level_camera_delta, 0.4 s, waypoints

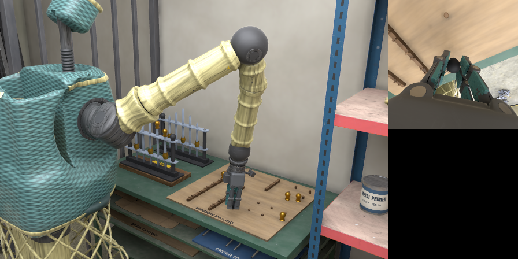R 159 842 1496, -8 100 -2, 10 -1 -99, 26. Base. Camera 915, 0 33 94, 100 0 0

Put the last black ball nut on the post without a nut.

R472437630499513544475 B500500500
